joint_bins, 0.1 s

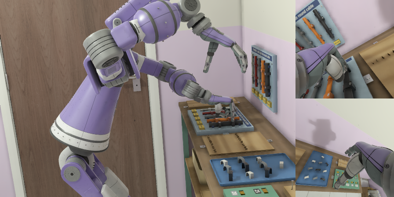R joints 41 112 9 110 96 -76 39, 419 -414 359, 0 0 -100, 96 -29 0, 96, tips 15 -12 123, 21 106 124, 4 106 125, -13 107 122. L joints 85 42 -87 117 4 -71 91, 539 75 33, 36 -10 -93, -93 -1 -36, 0, tips 21 -44 80, 17 -49 125, 7 -43 74, -10 -40 66. Torso joints 442. Base. Camera 153 -1756 626, 1 97 -25, 100 -3 -8

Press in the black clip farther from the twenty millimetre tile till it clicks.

129 128 128 128 128 128 128 255 128 128 128 128 128 128 128 128 128 128 128 128 131 130 130 132 132 126 125 0 128 128 128 128 129 127 128 128 128 128 128 128 128 128 128 128
